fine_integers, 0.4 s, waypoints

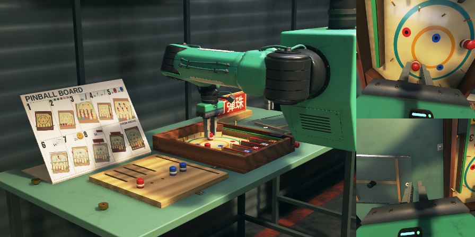R 517 -399 99, 0 0 -100, 2 100 0, 14. L 614 -137 27, 0 0 -100, 2 100 0, 28. Base. Camera -506 1270 519, 66 -72 -23, -74 -67 -2
51713,-39891,9863,-320,-31369,-32,1417,61404,-13663,2694,264,31414,-22,2820,0,0,0

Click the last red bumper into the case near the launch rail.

54496,-45081,9845,-2566,-31332,-43,1417,61289,-13150,5472,265,31412,-7,3224,-1,5,2
